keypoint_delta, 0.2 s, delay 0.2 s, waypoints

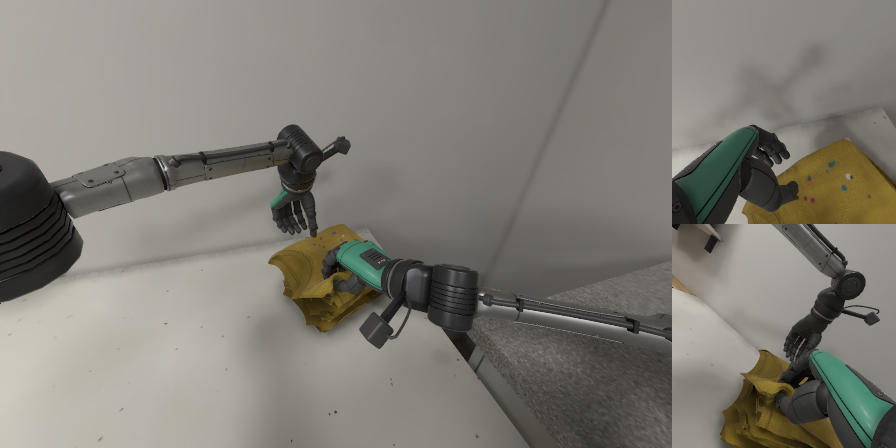R -2 340 343, -38 85 37, -53 -53 66, 3, tips 16 42 122, 21 60 125, 3 60 125, -13 55 122, -28 57 109. L -65 323 494, 23 97 -5, 61 -19 -77, 34, tips 15 -24 124, 21 -72 126, 4 -73 126, -12 -74 122, -28 -76 109. Base. Head -2 22. Camera 1272, 0 53 85, 100 -1 0

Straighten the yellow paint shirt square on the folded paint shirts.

R499500501498498503503503497t501512495i500488496m500495498r500499500l500500500 L499517501504497494499500501t500503500i500499500m500500500r500500500l500500500 B500500500 E500501
